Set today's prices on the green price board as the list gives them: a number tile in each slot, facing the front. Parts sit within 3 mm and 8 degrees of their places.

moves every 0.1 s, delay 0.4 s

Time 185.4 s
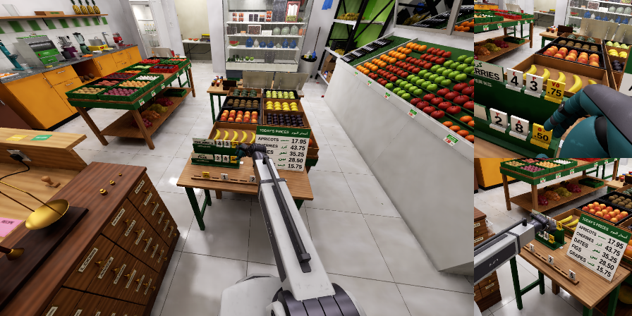C543 R503661434450586512513494599029t515526622i523570623m507570623r492532579l482532570e530622376

hold
hold
hold
hold
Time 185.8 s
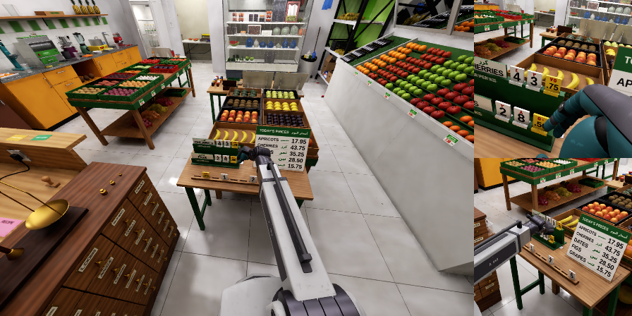C543 R505658424450586512513494599029t515526622i523570623m507570623r492532579l482532570e533619366

hold
hold
hold
hold
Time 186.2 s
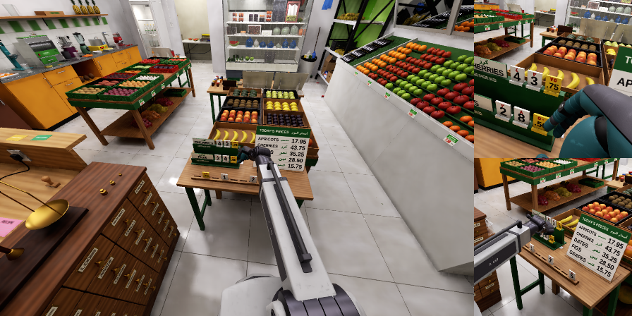C543 R505658424450586511513494599029t515526622i523570623m507570623r492532579l482532570e533619366

hold
hold
hold
hold
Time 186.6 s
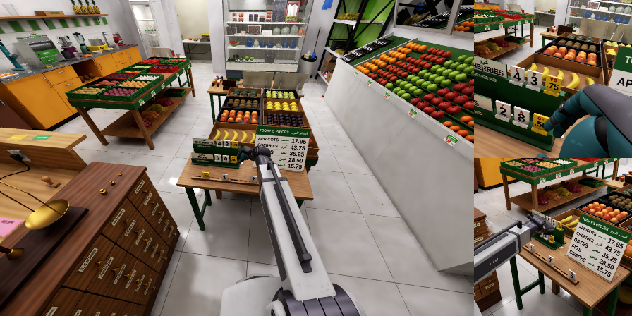C543 R505658424450586511513494599029t515526622i523570623m507570623r492532579l482532570e533619366

done
